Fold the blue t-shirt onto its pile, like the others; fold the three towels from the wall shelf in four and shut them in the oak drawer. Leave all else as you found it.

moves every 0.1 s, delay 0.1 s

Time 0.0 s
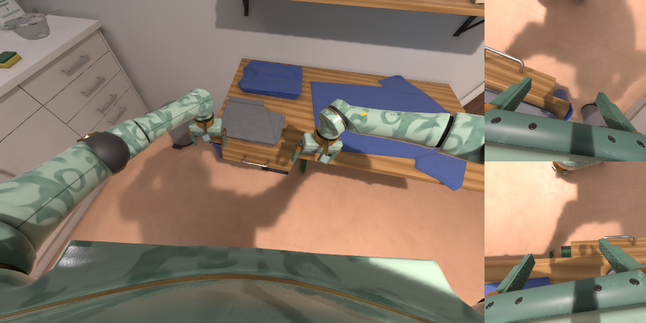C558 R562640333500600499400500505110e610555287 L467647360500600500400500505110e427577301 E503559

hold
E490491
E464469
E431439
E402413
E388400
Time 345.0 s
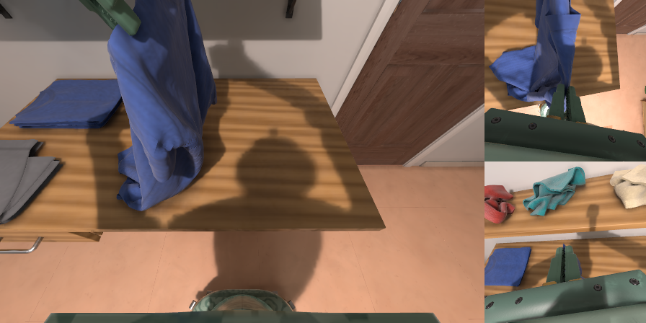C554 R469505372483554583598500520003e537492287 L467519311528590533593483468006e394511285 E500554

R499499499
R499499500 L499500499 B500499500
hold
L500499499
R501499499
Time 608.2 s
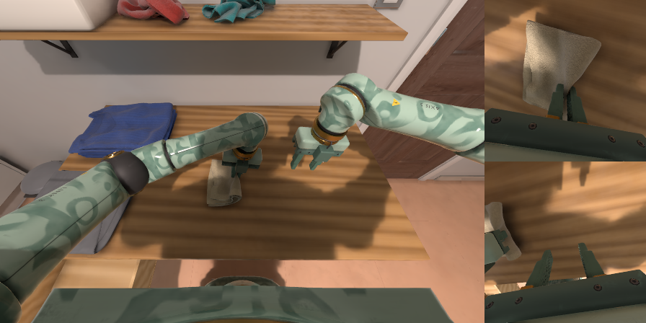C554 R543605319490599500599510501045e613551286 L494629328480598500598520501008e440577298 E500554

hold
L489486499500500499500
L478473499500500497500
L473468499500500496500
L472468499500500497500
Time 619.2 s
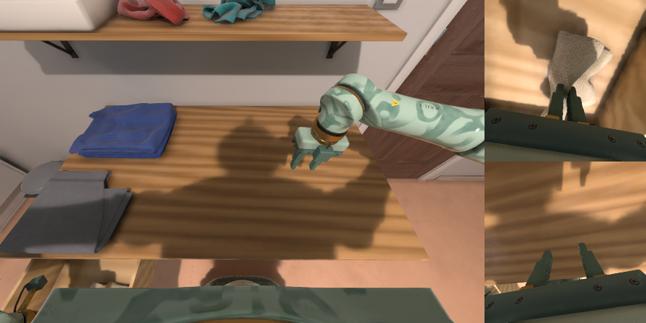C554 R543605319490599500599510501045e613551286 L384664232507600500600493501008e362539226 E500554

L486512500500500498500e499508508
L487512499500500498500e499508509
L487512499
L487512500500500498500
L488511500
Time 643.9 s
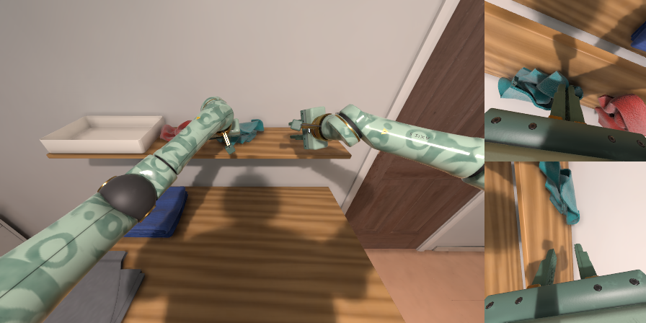C535 R542566386469545584484411542032e611543289 L484583404504573568401511494003e448561306 E500536

R483502509 L484495493501510508500e479506499
R483502509 L484496493500511508500
R485502508 L486495492500511508500
R486503508 L487496491500510507500
R483502508 L485495491500510507500
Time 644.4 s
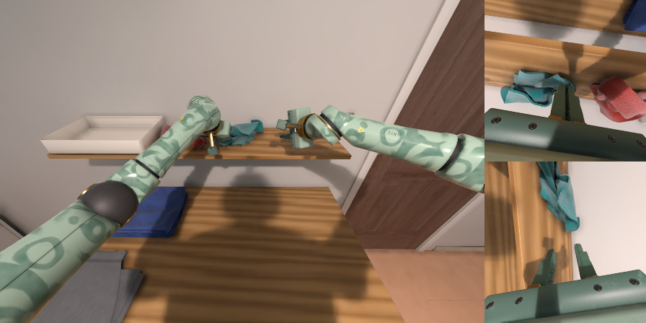C535 R533568391469545583483411542032e604543295 L477581400506573568401496513003e438565305 E500536

R479503508 L483496491501510507500
R478504508 L482496490501511506500
R479504508 L483496490500511505500
R479504508 L483496490500511506500
R481503508 L485496490501510506500
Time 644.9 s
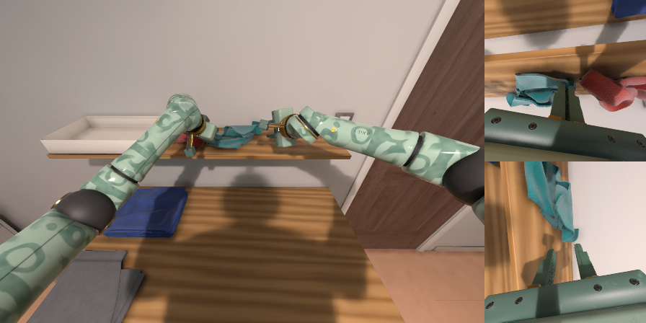C535 R522571396469545583483411542032e594544300 L468579395511573567407484532003e427568303 E500536

R488502505 L491497493500506503500
L497499497500502501500
R501499499 L500499500
hold
hold
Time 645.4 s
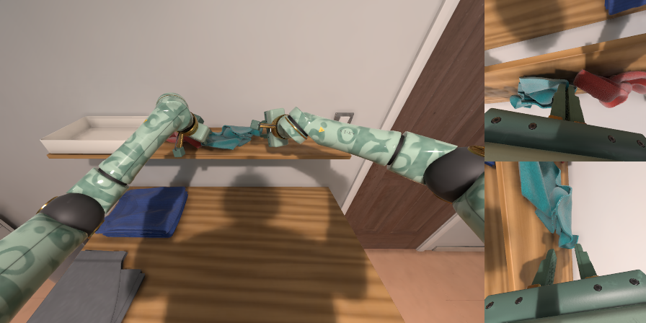C535 R518571398469545584483411542032e588545303 L464578393513573567410480539003e421569301 E500536

hold
hold
R500499499 L500500499
hold
hold
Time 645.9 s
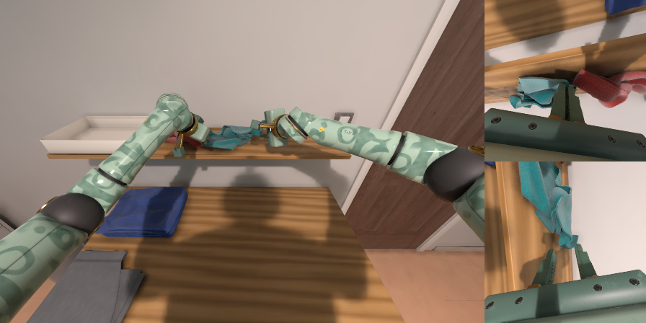C535 R518571398469545584484411542032e589545303 L464578393513573567410480539003e421569301 E500536

L499499500
hold
R497499499 L500499499500504501500
R493499497500501500500 L500499499502510502500
R490499495500502500500 L500499500503514502500
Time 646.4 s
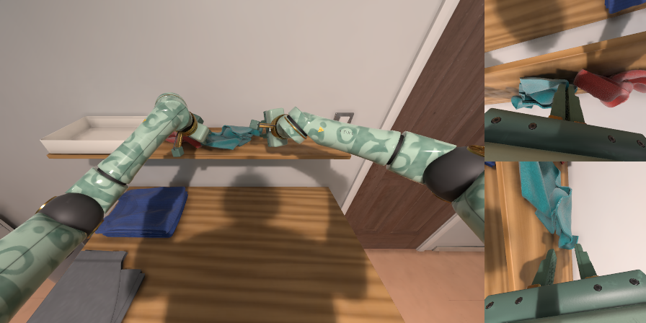C535 R517571398469545584484411542032e588545303 L464578393515573567412479542003e421569301 E500536

R488499495500503500500 L500499499503515502500
R488499495500503500500 L500499499503515503500
R489500495500502500500 L500499500503515503500
R488500495500502500500 L501499500503515502500
R489500495500502500500 L501498499503515502500
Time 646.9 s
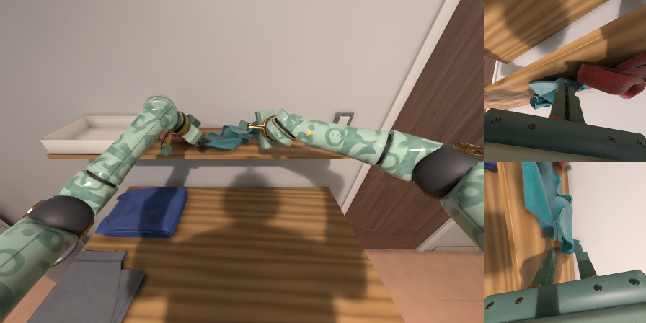C535 R511571395473545585486411543032e584545304 L464578393530570564428472564003e417570300 E500536

R489500496500502500500 L500498498503515503500
R490500498 L500498499503514504500
R492500500 L500499500503514504500
R493500501 L501498500503513504500
R493500501 L501498499503513504500
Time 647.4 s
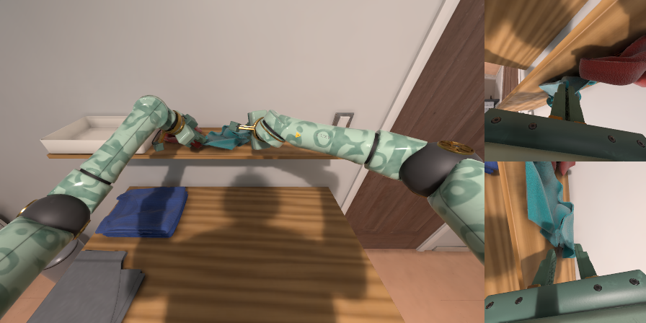C535 R506571394475545585487411543032e579545306 L464578393542569558450464579003e416569300 E500536

R492500500 L500499499503513504500
R492500500 L500499499503513504500
R492500500 L500498499504513504500
R494500500 L500498499503511504500
hold
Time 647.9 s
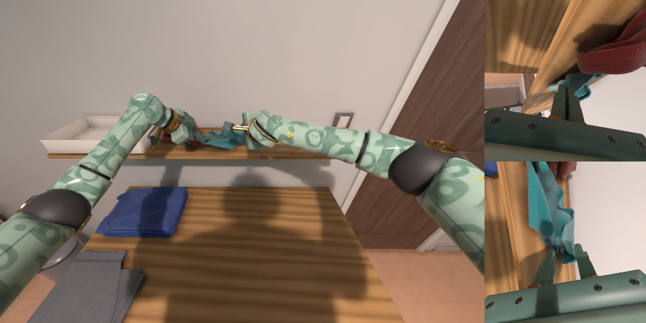C535 R501572395475545585487411543032e575545306 L465577393550570551473456586002e416567301 E500536

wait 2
R500499499
hold
L501500499
L501500499
hold
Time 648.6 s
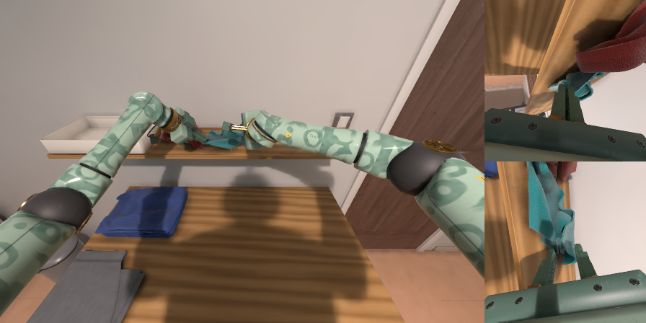C535 R501572395475545585487411543032e575545306 L465577393551570550475456586002e417566301 E500536

hold
R498502503
R495505507
R494507509
R494507509
R495506508
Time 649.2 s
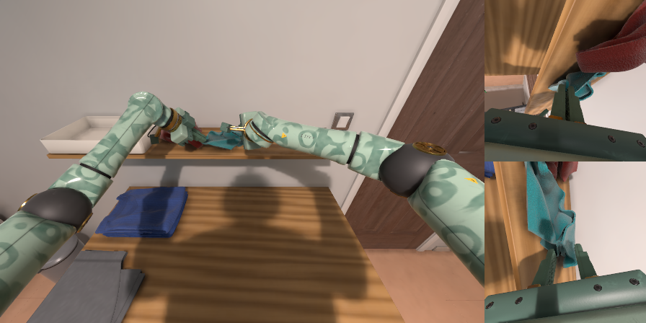C535 R499574398475545585486411543032e571546307 L465577393550570550475456586002e417566301 E500536

R495506508
R496505510
R496503511
R496502511
R497502510
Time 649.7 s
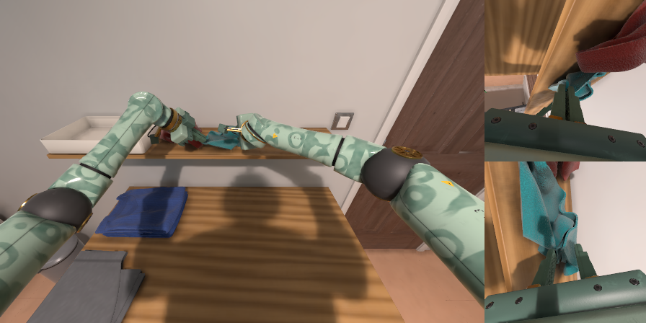C535 R497577403475545585486411543032e564549308 L465577393550570550475456586002e417566301 E500536

R498502506
hold
R500499499
hold
hold
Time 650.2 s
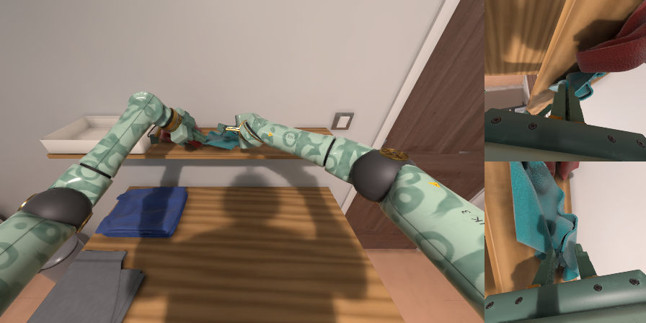C535 R496578406474545585487411543032e561549308 L465577393551570550475456586002e417566301 E500536

hold
R499498505
R497498511
R496498513
R496498512
